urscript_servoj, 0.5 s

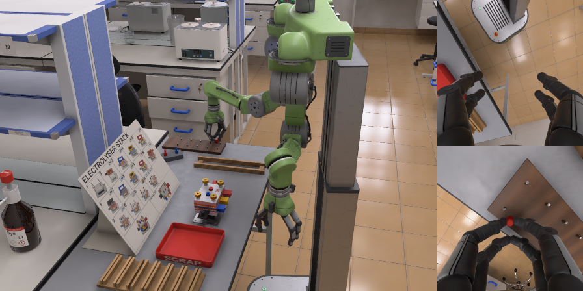R joints 43 -11 54 51 38 -115 -36, 384 -482 34, 0 0 -100, 86 51 0, 8, tips 18 -12 146, 18 13 146, -18 5 145, -18 -5 145. L joints 78 -68 57 117 51 -136 -61, 113 346 131, 0 0 -100, -83 56 0, 93, tips 18 54 147, 18 -54 147, -18 -55 146, -18 55 147. Torso joints 829. Base. Camera 180 1517 1076, 8 -88 -48, -100 -8 -4
servoj([0.7517, -0.1922, 0.9422, 0.8885, 0.6684, -2.0123, -0.6204]) # right
rq_move(238) # right
set_thumb([0.018, -0.012, 0.146]) # right
set_index([0.018, 0.013, 0.146]) # right
set_middle([-0.018, 0.005, 0.145]) # right
set_ring([-0.018, -0.005, 0.145]) # right
servoj([1.3565, -1.1800, 1.0034, 2.0394, 0.8901, -2.3722, -1.0576]) # left
rq_move(68) # left
set_thumb([0.018, 0.054, 0.147]) # left
set_index([0.018, -0.054, 0.147]) # left
set_middle([-0.018, -0.055, 0.146]) # left
set_ring([-0.018, 0.055, 0.147]) # left
set_torso([0.829])
set_base([0.000, 0.000, 0.0000])

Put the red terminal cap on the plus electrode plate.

servoj([0.7441, -0.2180, 1.0007, 0.8975, 0.7001, -2.0773, -0.5778]) # right
rq_move(255) # right
set_thumb([0.018, 0.002, 0.140]) # right
set_index([0.018, -0.008, 0.137]) # right
set_middle([-0.018, -0.011, 0.137]) # right
set_ring([-0.018, 0.011, 0.137]) # right
rq_move(67) # left
set_index([0.018, -0.055, 0.147]) # left
set_ring([-0.018, 0.055, 0.146]) # left
set_base([0.000, 0.000, 0.0001])
